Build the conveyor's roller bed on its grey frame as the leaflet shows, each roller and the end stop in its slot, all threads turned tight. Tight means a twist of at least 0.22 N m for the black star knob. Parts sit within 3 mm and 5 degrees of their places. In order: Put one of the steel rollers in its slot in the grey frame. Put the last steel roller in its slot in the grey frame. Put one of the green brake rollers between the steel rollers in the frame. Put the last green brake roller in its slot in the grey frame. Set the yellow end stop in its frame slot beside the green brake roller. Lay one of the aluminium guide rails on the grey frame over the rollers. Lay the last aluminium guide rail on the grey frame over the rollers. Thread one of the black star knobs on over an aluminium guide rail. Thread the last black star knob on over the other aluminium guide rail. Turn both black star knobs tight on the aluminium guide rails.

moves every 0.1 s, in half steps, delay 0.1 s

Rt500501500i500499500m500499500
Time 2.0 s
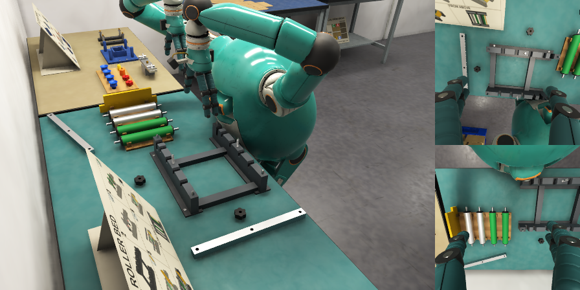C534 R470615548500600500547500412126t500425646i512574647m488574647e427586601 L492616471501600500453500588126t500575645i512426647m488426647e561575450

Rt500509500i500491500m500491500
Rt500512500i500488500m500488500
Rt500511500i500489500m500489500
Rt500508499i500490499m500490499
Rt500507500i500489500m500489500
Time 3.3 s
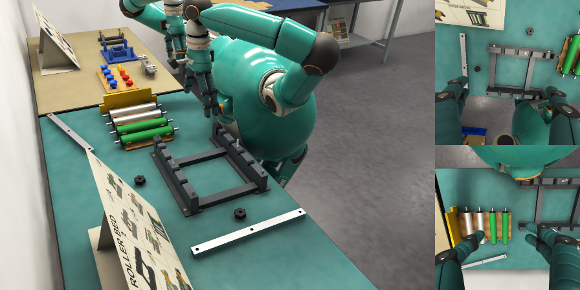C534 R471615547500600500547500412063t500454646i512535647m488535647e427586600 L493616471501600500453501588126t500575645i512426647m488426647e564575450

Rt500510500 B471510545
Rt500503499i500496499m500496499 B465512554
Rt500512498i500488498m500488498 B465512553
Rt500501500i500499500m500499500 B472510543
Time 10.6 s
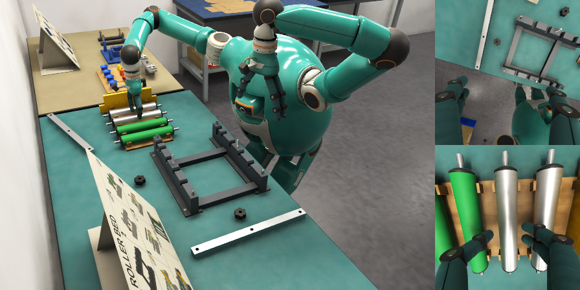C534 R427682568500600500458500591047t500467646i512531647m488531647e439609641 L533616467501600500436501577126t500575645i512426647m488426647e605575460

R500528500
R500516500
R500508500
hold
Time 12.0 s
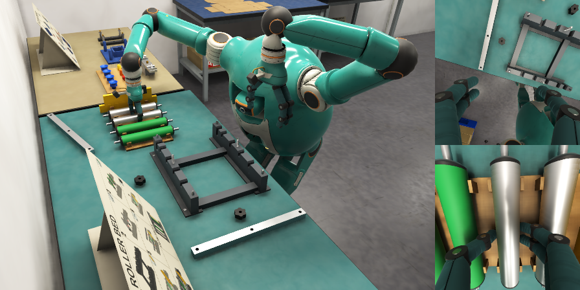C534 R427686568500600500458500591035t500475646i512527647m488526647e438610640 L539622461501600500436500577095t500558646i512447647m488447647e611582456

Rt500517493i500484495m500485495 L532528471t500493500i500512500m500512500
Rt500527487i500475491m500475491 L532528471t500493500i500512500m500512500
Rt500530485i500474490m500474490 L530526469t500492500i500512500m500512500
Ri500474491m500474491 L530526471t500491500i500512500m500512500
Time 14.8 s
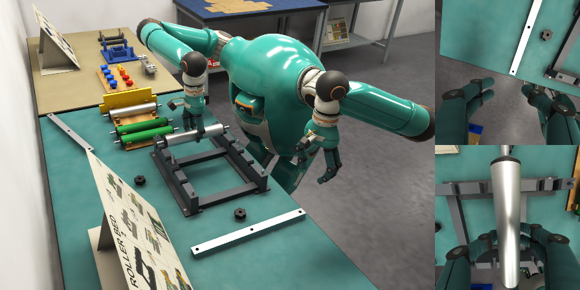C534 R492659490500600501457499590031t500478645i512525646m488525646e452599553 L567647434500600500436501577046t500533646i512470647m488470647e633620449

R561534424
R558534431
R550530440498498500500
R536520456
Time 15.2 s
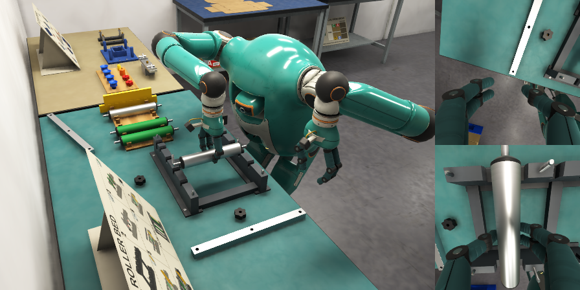C534 R505667474500600501457499590031t500478645i512525646m488525646e466605539 L567647434500600500436501577046t500533646i512470647m488470647e633620449

R520512473
R508504489
hold
hold
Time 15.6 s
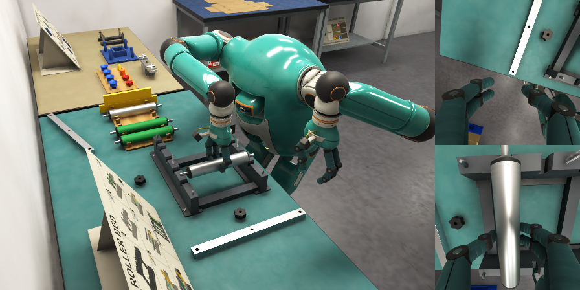C534 R508669471500600500457500590031t500478645i512525646m488525646e470607536 L567647434500600500436501577046t500533646i512470647m488470647e633620449

hold
hold
R502504500
R504514501
R505524503502500498500
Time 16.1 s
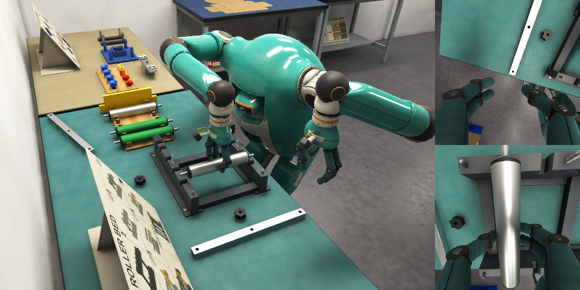C534 R508670471500600500457500590031t500478645i512525646m488525646e470607536 L567647434500600500436500577046t500533646i512470647m488470647e633620449

R503530504
R502532502
R502530500
R500522502
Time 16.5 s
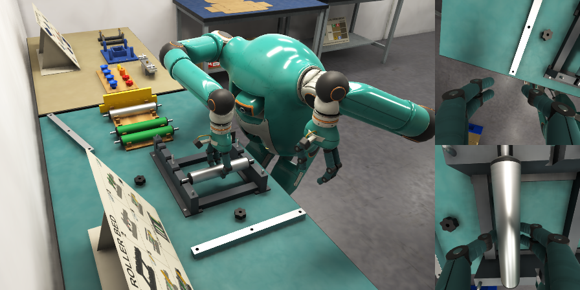C534 R509677471501600501457500590031t500478645i512525646m488525646e469611535 L567647434500600500436500577046t500533646i512470647m488470647e633620449

R500514502
hold
R500500500
hold
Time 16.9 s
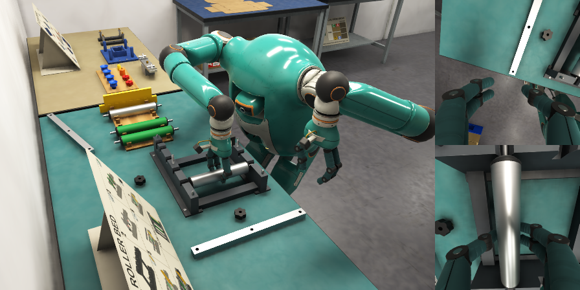C534 R509680471501600501457500590031t500478645i512526646m488525646e469612535 L567647434500600500436500577046t500533646i512470647m488470647e633620449

hold
R500502500t500515495i500486496m500486496
Rt500501500i500499500m500499500
Rt500499500i500501500m500501500
Rt500498500i500503500m500503500
Rt500497500i500504500m500504500
Rt500494500i500504500m500504500
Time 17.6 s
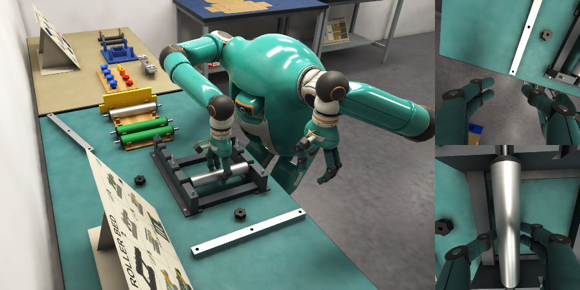C534 R509680471501600501457500590036t500475645i512528646m488528647e469613535 L567647434500600500436500577046t500533646i512470647m488470647e633620449

Rt500494500
R500498500i500501500m500501500
R500488500
R498476500
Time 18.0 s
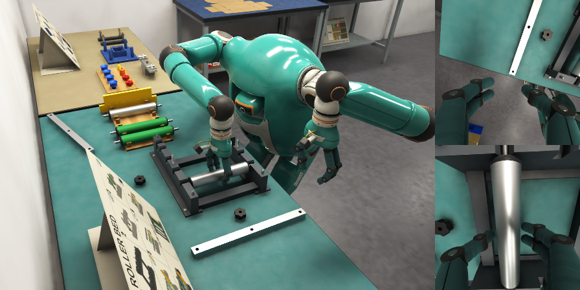C534 R509680472501600501457500590045t500469645i512531646m488531647e469612535 L567647434500600500436500577046t500533646i512470647m488470647e633620449

R493458507
R485446520t500499500m500501500
R471446539502500500500
R456452557
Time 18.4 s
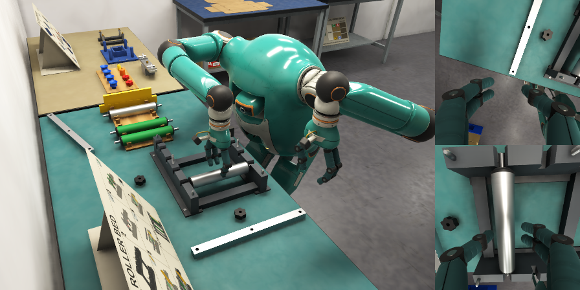C534 R507670475501600500457500590046t500468645i512531646m488531647e465606539 L567647434500600500436500577046t500533646i512470647m488470647e633620449

R444466573504500501500e439466562
R438478582
R434490585504502501500
R434500587
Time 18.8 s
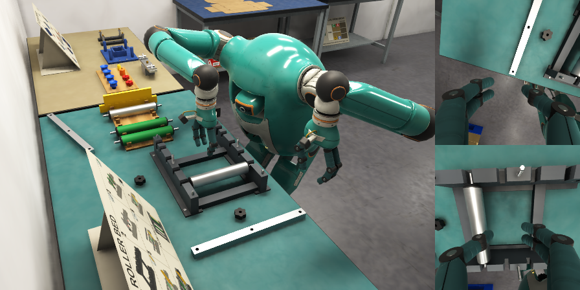C534 R494663491500600502457498590047t500468645i512531646m488532647e450600554 L567647434500600500436500577046t500533646i512470647m488470647e634619450

R434500587504500501500
R434500587
R432500587504500501500
R432500585504500501500e463496592
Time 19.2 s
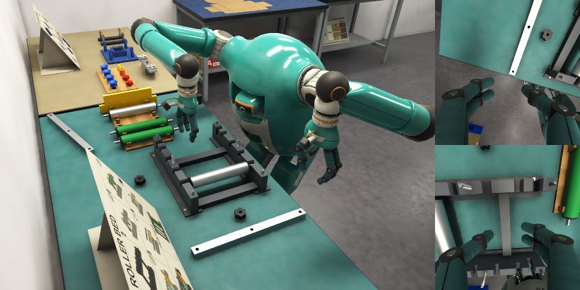C534 R481663508499600503457497590047t500468645i512531646m488532647e441600569 L567647434500600500436500577046t500533646i512470647m488470647e634619450

R434500585504500501500e470496596
R434498587504500501500e476502597
R434498587504500501500e481504602
R434502587e491502600
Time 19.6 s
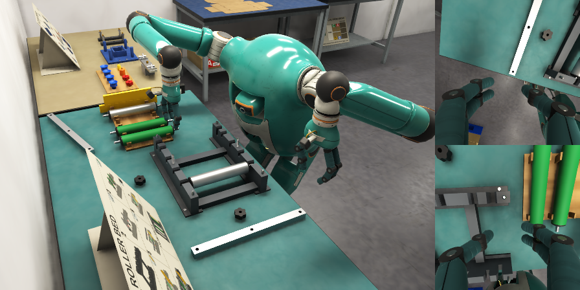C534 R466663527498600505457494590047t500468645i512531646m488532647e433600591 L567647434500600500436500577046t500533646i512470647m488470647e633620449

R434500585504500501500
R434500587
R432500585504502501500
R432500585
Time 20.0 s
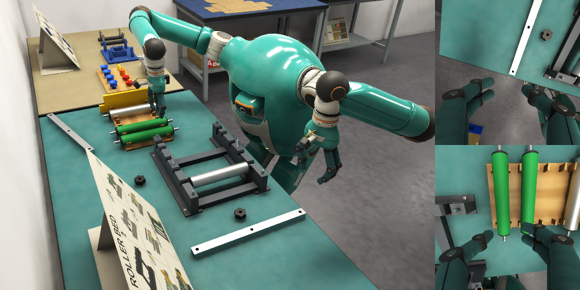C534 R449663548497600507458492590047t500468645i512531646m488532647e433602620 L567647434500600500436500577046t500533646i512470647m488470647e633620449

R434502585503500504500
R434506585
R434516585504500501500
R436524583504500501500
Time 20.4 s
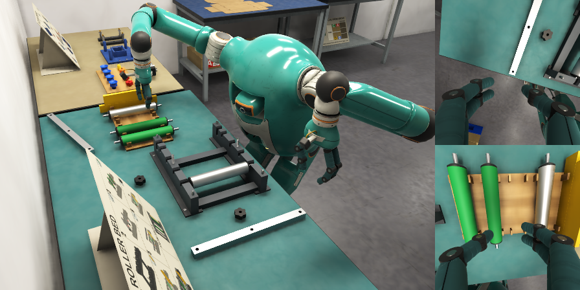C534 R436664565496600509458490590047t500468645i512531646m488532647e437604635 L567647434500600500436500577046t500533646i512470647m488470647e633620449

R443530575505500503500
R449530566
R462522546
R478514528
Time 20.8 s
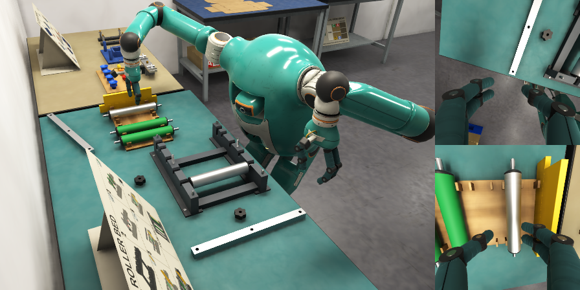C534 R422670583495599511459487590047t500468645i512531646m488532647e445606649 L567647434500600500436500577046t500533646i512470647m488470647e633620449

R490508512
hold
hold
hold
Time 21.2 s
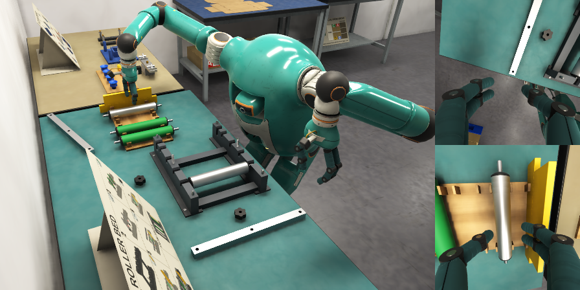C534 R420672585495599511458487590047t500468645i512531646m488532647e445606650 L567647434500600500436500577046t500533646i512470647m488470647e633620449

hold
R502508498
R500522498
R499536496
R499546494
